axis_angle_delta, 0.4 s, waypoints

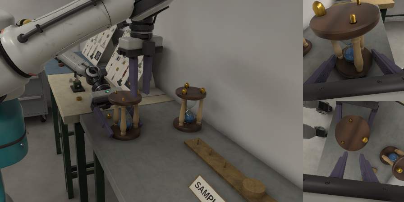R 467 -80 171, 1 0 -100, 99 11 1, 36. L 448 -20 19, 7 -86 -50, -100 -8 0, 109. Base. Camera 65 -721 453, 53 76 -38, 83 -56 4

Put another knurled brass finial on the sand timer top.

right position: -4.5 -10.8 -3.6; rotation: -0.01 0.01 1.00 35.9
left position: 0.0 0.0 0.0; rotation: -0.35 0.93 0.08 0.1; gripper: 10.0
base: 0.0 0.0 0.0
